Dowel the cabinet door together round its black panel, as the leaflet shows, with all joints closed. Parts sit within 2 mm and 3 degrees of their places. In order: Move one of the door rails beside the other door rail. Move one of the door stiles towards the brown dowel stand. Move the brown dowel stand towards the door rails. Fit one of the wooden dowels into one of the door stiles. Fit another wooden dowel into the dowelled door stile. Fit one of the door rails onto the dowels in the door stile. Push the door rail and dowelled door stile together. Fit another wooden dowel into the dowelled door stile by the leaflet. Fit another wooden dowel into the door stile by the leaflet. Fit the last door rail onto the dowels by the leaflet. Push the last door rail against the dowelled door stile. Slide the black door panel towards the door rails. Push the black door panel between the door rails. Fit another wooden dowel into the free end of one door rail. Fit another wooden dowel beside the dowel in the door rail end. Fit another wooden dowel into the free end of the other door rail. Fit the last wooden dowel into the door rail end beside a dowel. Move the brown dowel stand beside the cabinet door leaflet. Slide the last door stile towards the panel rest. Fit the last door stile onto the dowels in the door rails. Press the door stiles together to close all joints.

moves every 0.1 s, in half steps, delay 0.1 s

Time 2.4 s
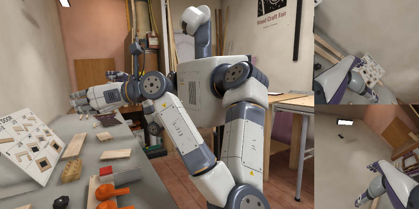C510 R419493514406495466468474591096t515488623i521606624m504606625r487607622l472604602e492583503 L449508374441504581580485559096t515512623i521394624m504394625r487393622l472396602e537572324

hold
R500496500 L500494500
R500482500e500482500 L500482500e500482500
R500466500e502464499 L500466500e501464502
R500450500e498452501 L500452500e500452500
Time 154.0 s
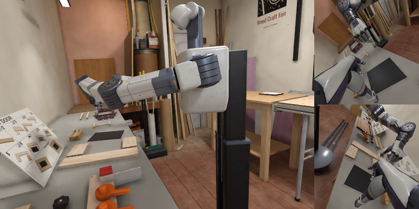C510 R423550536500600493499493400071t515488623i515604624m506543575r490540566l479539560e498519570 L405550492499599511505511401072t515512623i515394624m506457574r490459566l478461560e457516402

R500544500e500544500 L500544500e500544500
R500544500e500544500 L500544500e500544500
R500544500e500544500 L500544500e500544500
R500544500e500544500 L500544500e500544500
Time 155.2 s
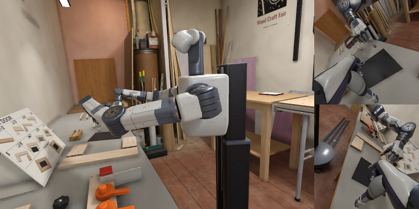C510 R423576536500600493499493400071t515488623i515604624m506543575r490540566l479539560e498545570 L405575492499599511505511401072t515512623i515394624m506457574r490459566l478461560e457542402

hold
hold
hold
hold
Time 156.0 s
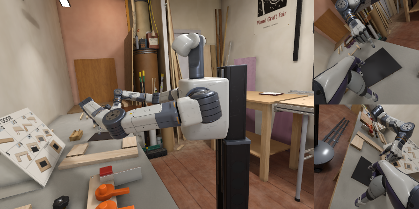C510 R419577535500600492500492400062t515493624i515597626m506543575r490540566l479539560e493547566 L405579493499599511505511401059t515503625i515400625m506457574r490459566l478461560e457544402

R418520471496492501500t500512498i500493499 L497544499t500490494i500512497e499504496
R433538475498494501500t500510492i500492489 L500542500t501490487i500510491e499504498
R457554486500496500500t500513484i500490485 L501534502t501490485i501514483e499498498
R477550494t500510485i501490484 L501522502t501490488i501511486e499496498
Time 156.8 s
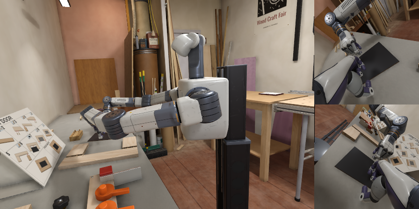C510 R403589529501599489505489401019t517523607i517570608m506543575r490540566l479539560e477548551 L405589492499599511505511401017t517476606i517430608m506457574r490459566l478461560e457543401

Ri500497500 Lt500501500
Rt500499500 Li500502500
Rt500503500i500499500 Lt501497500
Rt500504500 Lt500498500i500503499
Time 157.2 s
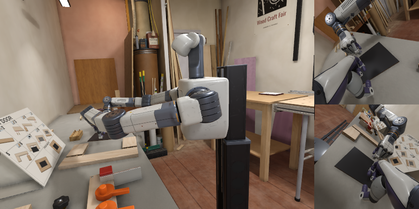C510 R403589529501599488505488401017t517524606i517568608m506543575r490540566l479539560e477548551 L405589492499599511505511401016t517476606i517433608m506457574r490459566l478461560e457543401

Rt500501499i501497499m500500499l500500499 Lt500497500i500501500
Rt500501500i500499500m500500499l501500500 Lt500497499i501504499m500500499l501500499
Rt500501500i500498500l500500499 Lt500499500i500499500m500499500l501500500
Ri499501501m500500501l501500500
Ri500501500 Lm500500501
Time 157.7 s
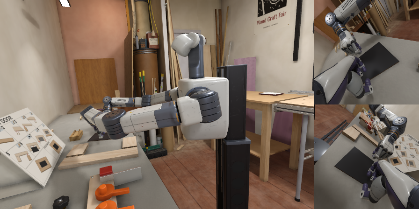C510 R403589529501599488505488401013t517527606i517566608m506543574r490540566l479539559e477548551 L405589492499599511505511401012t517473606i518434607m506456574r490459566l479461559e457543401

hold
R501506497 L499508503
R501520494 L500522507500502500500e500500514
R502530492 L501532509e501504516
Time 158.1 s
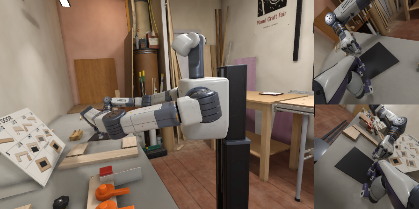C510 R404591529501599488505488401013t517527606i517567608m506543575r490540566l479539559e478549551 L405591493499599511505511401013t517473606i517433607m506457574r490459566l479461559e457543402

R500530493501500502500 L501528509e502506513
R501524494 L501524504
R502518499 L501518502
R500512500 L500512500
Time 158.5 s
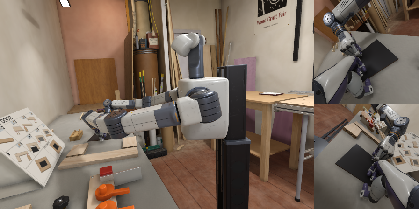C510 R404596528500599489505489401013t517527606i517567607m506543575r490540566l479539559e478551551 L405596494499599511505512401013t517473606i518433607m506457574r490459566l479461559e458545404

hold
Li500500501
L498504501499500498500
hold
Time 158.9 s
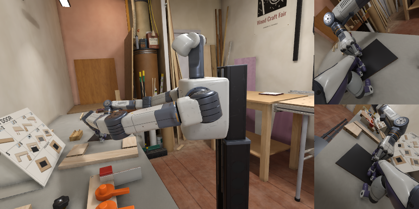C510 R404596528500599489505489401013t517527606i518567607m506543575r490540566l479539559e478551550 L405596494500599511505511401013t517473606i518433607m506457574r490459566l479461559e458545404

Rt500500501
Ri499501502 Lt500500501i499499501
R499504498 L499504503
R499506496 L499504506
R499506491t501499500 L498504508
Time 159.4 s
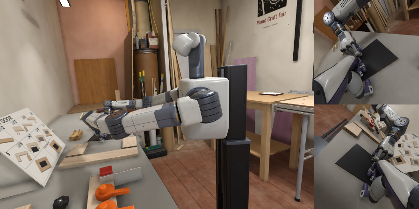C510 R404596527500599489505489401013t517527607i517566607m506543575r490540566l479539559e478551550 L405596495500599511505511401013t517473607i517433607m506457574r490459566l479461559e458545405

R501506490 L498506511i499499501
R501506490 L498506511
R501506490i499503501 L499506510
R499506488i499503501 L501506512
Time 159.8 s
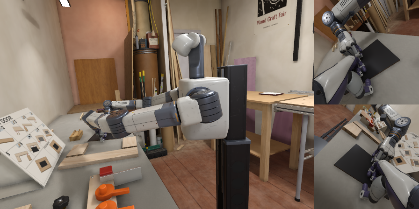C510 R404596526500599489505489401015t517525607i517566608m506543575r490540566l479539559e479552551 L405596496500599511505511401014t517474607i517433608m506457574r490459566l479461559e458545407

R499508488 L500506514i499498501
R499508488t500502499 Lt500498499
R499508491499498498500t500503498
R499508491t501504498 Li500501500
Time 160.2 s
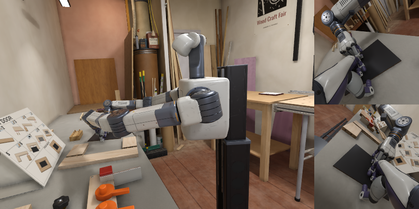C510 R404596526500599489505489401018t517523607i517568608m506543575r490540566l479539559e479552551 L405596496500599511505511401017t518476608i517432608m506457574r490459566l479461559e459545409

Rt500504498i500498499m500500499 Lt499496498
R499508491t500507498i501495498m500500497r500500498l500500498 Lt499495498
Rt500510497i501492497r500500497 Lt499494498
Rt501511497i501493497m500500497r500500497l501500497 Lt499496498i500502499
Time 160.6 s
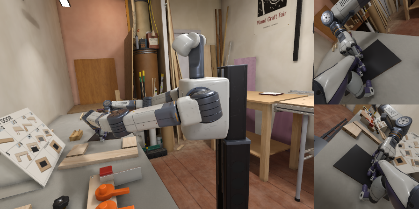C510 R404596525500599489505489401015t517523607i518564606m506543572r490540564l479539558e479552550 L405596497500599511505511401017t518477607i517433608m506457574r490459566l479461559e459545409

R499502491t500504499i499503501m500500502r500500502l500500502 L501502509t500494498i501505498m500500497r500500498l500500498
R499494491r500500502l500500502 L501494509t500493498i501506498r500500497
R500486486499496498500t501505499 L505486504502498499500t500496499i500499500m500500501r500500501l500500501
R502482474500492500500r500500501 L513480494503494501500t499495498m500500502r500500502
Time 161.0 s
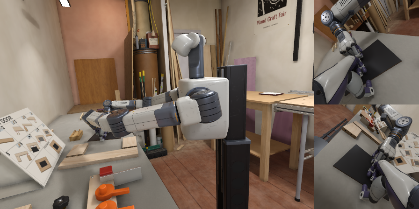C510 R404595525501599489505489401016t518524609i517566607m506543574r490540565l479539559e479552551 L405595497500599511505511401015t518477608i518437607m506457572r490459564l479461558e458544408

R506482459500486500500t500506497 L523480477501488502500t499494498i499496501
R512486446498480501500t499506496 L534484465501482502500t499493497
R512496446498480501500t499507495 L534494468502482499500t499493496e489482423
R509504460500486500500t499508495 L524502479503488498500
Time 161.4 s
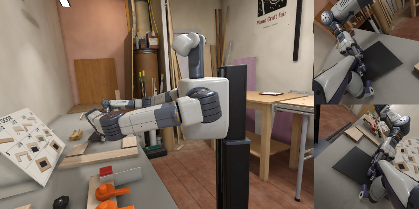C510 R406593517501599490517490402017t518523608i517567607m506543574r490540566l479539559e477552549 L410593488498599511517511402017t517477608i517433608m506457574r490459566l479461560e455542391

R505508475499492498500t499509495 L514504493502494499500t499492495
Rt498509495 Lt500491495
Rt498509495 Lt500491495
Rt499510495 Lt500490495
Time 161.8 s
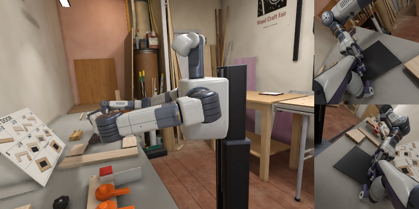C510 R406594516502599489519489402016t517525607i517567607m506543574r490540566l479539559e477553548 L411594487498599511519511402016t517476607i517433608m506457574r490459566l479461560e455541388

Lt500490495
Rt500510495 Lt500489494
hold
Lt501490495
Rt500510496 L502496511
Lt501490496
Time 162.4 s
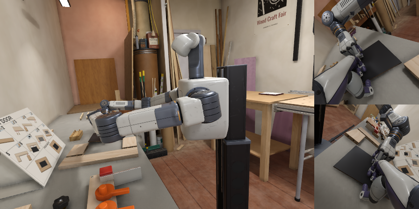C510 R406594516502599489518489402015t517525607i517567607m506543574r490540566l479539559e477553548 L411594487498599511519511402016t517475607i517433608m506457574r490459566l479461560e455541387

hold
hold
R500498483501498497500 L504496507504500495500t500490496
R502498477503496493500t499510496 L506496501504498492500
R502496474503496491500 L505498497505498489500t500490496
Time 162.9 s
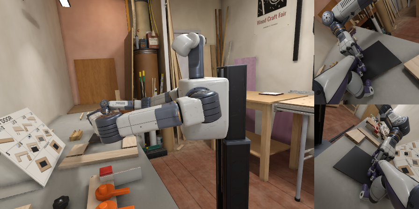C510 R407594515505599491519490402016t517525607i517567607m506543574r490540566l479539559e476552547 L412594486501599512520511403016t517476607i517433608m506457574r490459566l479461560e455542387

R500496476503496491500 L504496499505498489500
Rt500510496
Lt500490497
hold
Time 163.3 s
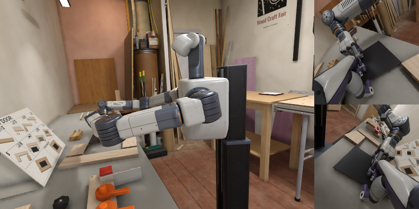C510 R407594514509599492519491402016t516525607i517567607m506543574r490540566l479539559e474551544 L412594485505599513522512403016t517476608i517433608m506457574r490459566l479461560e455543385

R501498487
Rt501510496 Lt501489496
hold
hold
hold
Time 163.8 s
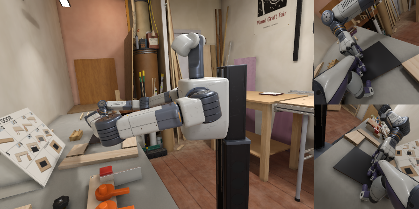C510 R407594514509599492519491402016t517524607i517567607m506543574r490540566l479539559e474551544 L412594485505599513522512403017t517477608i517433608m506457574r490459566l479461560e455543386

hold
R501498490499498496500t500510497 L501494509501502497500
R501498490499498491500 L502492511500502493500
R501498490 L502492511
Lt502489496
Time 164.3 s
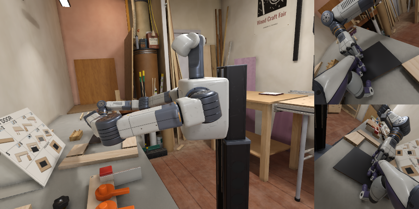C510 R407594514513599492519490402016t517524608i517567607m506543574r490540566l479539559e472551542 L412594485508599513521511403017t517477608i517433608m506457574r490459566l479461560e455544387

L501494509502500499500
hold
hold
hold
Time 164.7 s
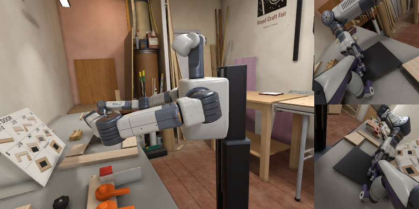C510 R407594514513599492519490402017t517524608i517567607m506543574r490540566l479539559e472551542 L412594485509599513522511403017t518477608i517433608m506457574r490459566l479461560e455544387

hold
hold
Lt500488496
hold
Rt501512496
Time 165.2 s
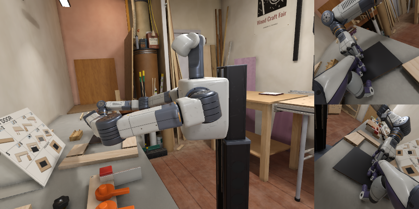C510 R407594514513599492519490402017t517523608i517567607m506543574r490540566l479539559e472551542 L412594485509599513522511403017t517477608i517433608m506457574r490459566l479461560e455544387

hold
hold
R499496488500500500500 L502496506503500501500t501488497
R500494486502500499500 L502496503504500499500
R499494484 L503496501
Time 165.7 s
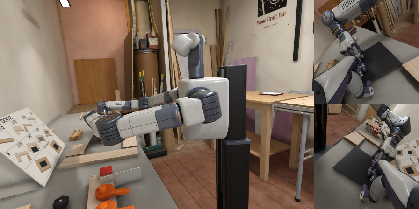C510 R407593513513599493519490402017t517524608i517567607m506543574r490540566l479539559e472550542 L412594485509599514522511403017t517477609i517433608m506457574r490459566l479461560e456544386

R500496483 L504496502
L502496503t502489496
R501500487
L502498506
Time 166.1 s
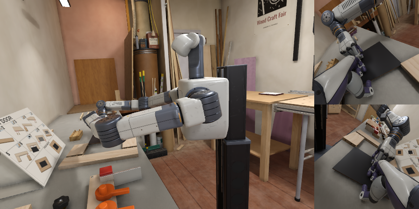C510 R407593512513599493519491402017t517524608i517567607m506543574r490540566l479539559e472551542 L412594484509599514522512403017t517477609i517433608m506457574r490459566l479461560e456544385

R501500487 L503498505
L503498505
R501498487 L502498503
R503498486 L502496503t500489496
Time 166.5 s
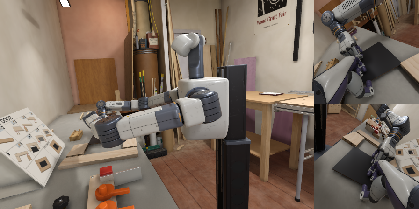C510 R407593512513599493519491402017t517524608i517567607m506543574r490540566l479539559e472551542 L412594483509599514522512403017t518477609i517433608m506457574r490459566l479461560e456544385

R503498486t501511495
R503496486 L501494502
R502496484 L501494502
hold
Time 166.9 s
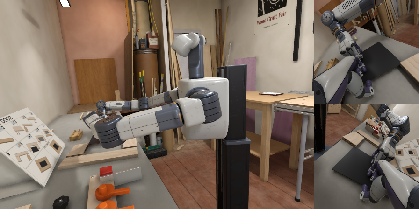C510 R407593511513599493519491402017t517524608i517567607m506543574r490540566l479539559e472551542 L413594483509599514522512403017t518477608i517433608m506457574r490459566l479461560e456544383

hold
Rt502511496 Lt499490496
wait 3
Lt498490496
hold
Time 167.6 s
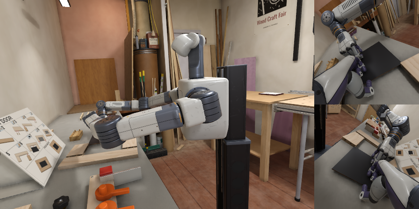C510 R407593511513599493519491402017t517523608i517567607m506543574r490540566l479539559e472551542 L413594482509599514522512403017t518477608i517433608m506457574r490459566l479461560e456544383

hold
hold
R504498495t501511497 L501496512503502501500
R504496499500500500500 L501494516
R504496502 L501494519500504500500
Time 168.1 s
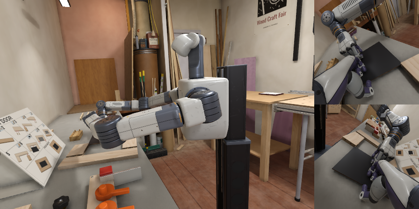C510 R408593511513599493519491402017t517523608i517567607m506543574r490540566l479539559e473551543 L413594483509598515521513403017t516477608i517433608m506457574r490459566l479461560e456545384

R502498503500502500500 L501494519t500490497
hold
L502496511t501490497
hold
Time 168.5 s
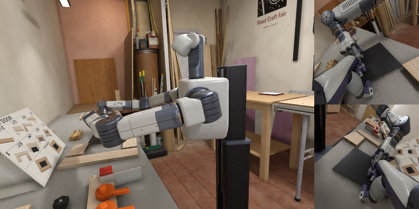C510 R408593513513599493517491402017t518524608i517567607m506543574r490540566l479539559e473551544 L413594485509599514520512403017t515477608i517433608m506457574r490459566l479461560e456545386

Lt502490497
hold
hold
Lt502490497
hold
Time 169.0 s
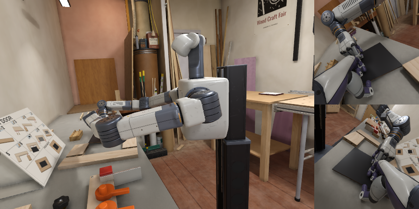C510 R408593513513599493517491402017t518524608i517567607m506543574r490540566l479539559e473551544 L413593485509599514520512403017t516477608i517433608m506457574r490459566l479461560e456545386

hold
R499498491500498493500t500511496 L501496509503500493500
R499496491501498487500 L500496507505500487500
R498496489501498490500 L500496507504500488500
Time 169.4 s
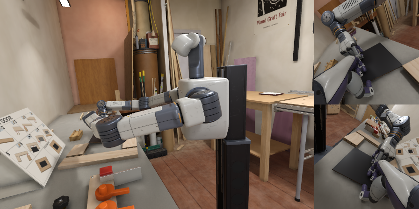C510 R408593513518598494517491402017t517524608i517567607m506543574r490540566l479539559e471550541 L413593485513598515521512403018t517477609i517433608m506457574r490459566l479461560e456546387

hold
hold
hold
hold
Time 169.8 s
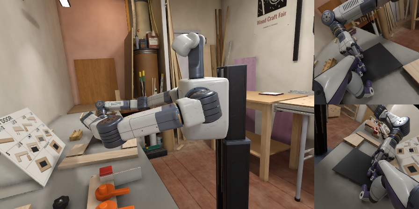C510 R408593513519598494517491402017t517524608i517567607m506543574r490540566l479539559e471549540 L413593485516598515521512403018t517478609i517433608m506457574r490459566l479461560e456546388

hold
hold
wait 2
R501498490499500498500 L502494506500502500500
R502500489t500510496 L501494504
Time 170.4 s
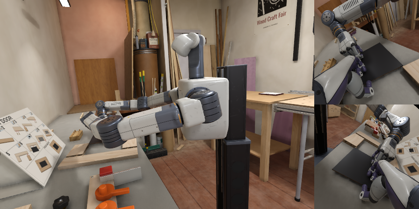C510 R408593513519598494517491402017t517524608i517567607m506543574r490540566l479539559e470549540 L413593485516598515521512403018t517478609i517433608m506457574r490459566l479461560e456546388

R501500487497500499500 L501494502500502500500
R503498486 L501496502
R501498487 L502496503
R501498487 L502496503
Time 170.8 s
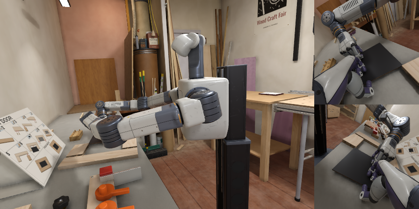C510 R408593512520598493516490402017t517523608i517567607m506543574r490540566l479539559e471550540 L413593484516598515520511403018t517478609i517433608m506457574r490459566l479461560e456546387

R501500487 L502496503
L502498503
R499500488 L502498503
R499498488
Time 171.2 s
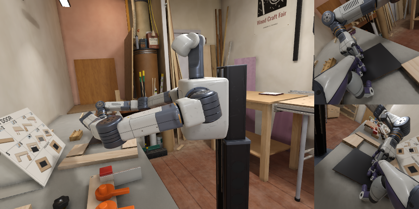C510 R408593511520598493516490402017t517523608i517567607m506543574r490540566l479539559e471550540 L413593483516598515520511403018t517477609i517433608m506457574r490459566l479461560e456546387

R500498486 L504496502
hold
R500496486 L504494502
R500494486 L504494502
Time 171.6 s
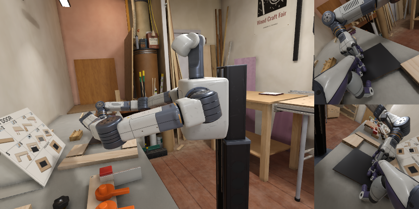C510 R408593511520598493516490402017t517523608i517567607m506543574r490540566l479539559e471551540 L413593482516598515520511403017t516477608i517433608m506457574r490459566l479461560e456546386

R501496487t500511497
hold
Lt503490497
hold
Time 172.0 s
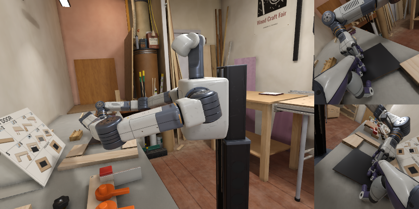C510 R409593510520598493516490402017t517523609i517567607m506543574r490540566l479539559e471551540 L413593482516598515520511403017t517477609i517433608m506457574r490459566l479461560e456546385

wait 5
R497496495t500510496 L503496512
R494498499500498500500 L501498516500498500500
R494498502 L500498517t503490497
R494500502500496500500 L500496517e498494516
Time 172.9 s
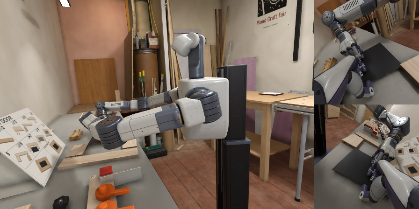C510 R408593511520598493517490402017t517524608i517567607m506543574r490540566l479539559e470550539 L413593482516598514521511403018t517477609i517433608m506457574r490459566l479461560e456546387

L500496514e499490510
L499496510t501490497
hold
Lt500490497
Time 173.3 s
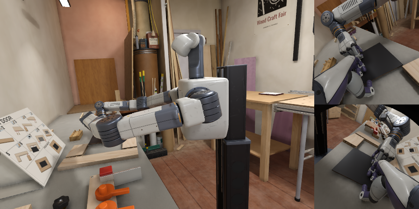C510 R407593512520598494518490402017t517523608i517567607m506543574r490540566l479539559e469549538 L412594484516598514521511403018t519478609i517433608m506457574r490459566l479461560e456545388

hold
hold
Lt500490497
hold
Lt499490497
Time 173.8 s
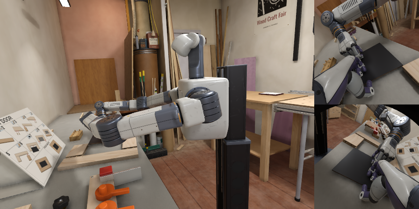C510 R407593512520598494518490402017t517523608i517567607m506543574r490540566l479539559e469549538 L412594484516598514521511403018t518478609i517433608m506457574r490459566l479461560e456545388

hold
hold
L500496507502500499500
R499496491501500497500 L500496507503500498500
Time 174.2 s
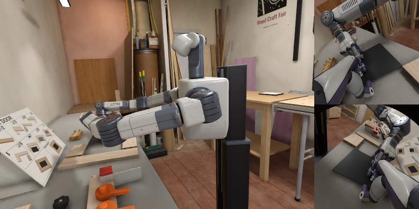C510 R407593512520598494518490402017t517523608i517567607m506543574r490540566l479539559e469549538 L412593484516598514521511403018t517478609i517433608m506457574r490459566l479461560e456545388

L500496507
hold
hold
hold
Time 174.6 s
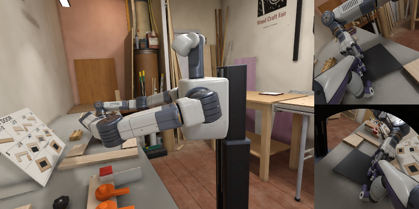C510 R407593512522597494517490402017t517523608i517567607m506543574r490540566l479539559e469549537 L412594484517597515521511403018t517478609i517433608m506457574r490459566l479461560e456545388

Lt501491497
Rt501510497
hold
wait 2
R497498492499498498500 L503496508501498497500
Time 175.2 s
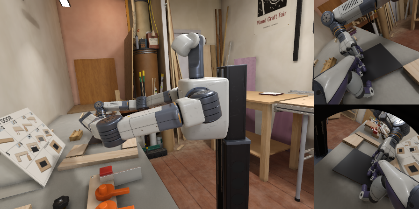C510 R407593512522597494517490402017t518523608i517567607m506543574r490540566l479539559e469549537 L412594484517597515521511403018t517478609i517433608m506457574r490459566l479461560e456545388

R497498492498496497500 L503494508501498494500t502491497
R499498491t500510497
L502496506
hold
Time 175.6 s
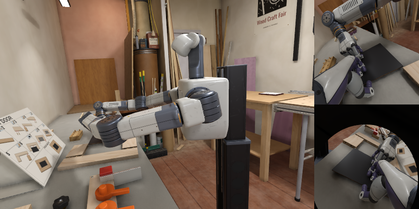C510 R407593512523597494518489402017t517523608i517567607m506543574r490540566l479539559e467548534 L412593484519597516523511403018t518478609i517433608m506457574r490459566l479461560e456545388

Lt500490497
hold
hold
hold
